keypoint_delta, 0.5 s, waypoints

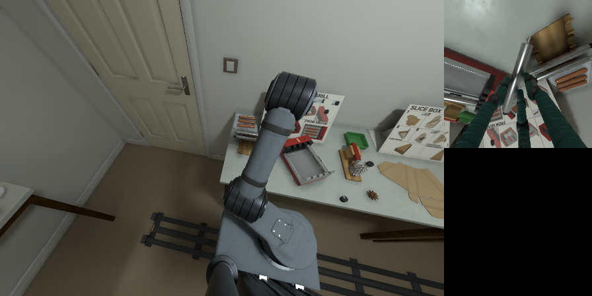R 275 685 483, 22 93 29, -98 21 5, 37. Base. Camera 1674, 0 84 54, 100 0 0

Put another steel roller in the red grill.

R565487475521486493565498447 B500500500
